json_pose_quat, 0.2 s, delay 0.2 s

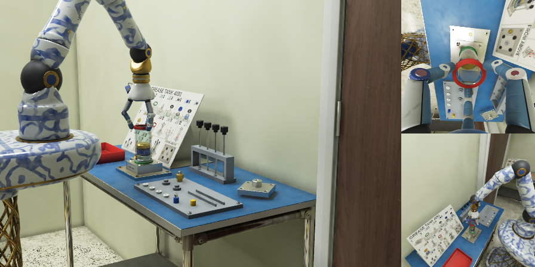R 435 150 161, 2 4 -100, 92 -40 0, 59, tips 0 -36 146, 34 19 146, -33 19 146. Base. Camera -327 -1491 472, 51 84 -19, 85 -52 0
{"arm": {"position": [0.435, 0.150, 0.161], "rotation": [0.012, -0.837, -0.546, -0.017], "gripper": 0.059, "thumb": [0.000, -0.036, 0.146], "index": [0.034, 0.019, 0.146], "middle": [-0.033, 0.019, 0.146]}, "base": [0.000, 0.000, 0.000]}

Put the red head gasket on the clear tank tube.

{"arm": {"position": [0.435, 0.151, 0.159], "rotation": [0.011, -0.840, -0.543, -0.018], "gripper": 0.044, "thumb": [0.000, -0.030, 0.145], "index": [0.026, 0.015, 0.144], "middle": [-0.025, 0.015, 0.144]}}
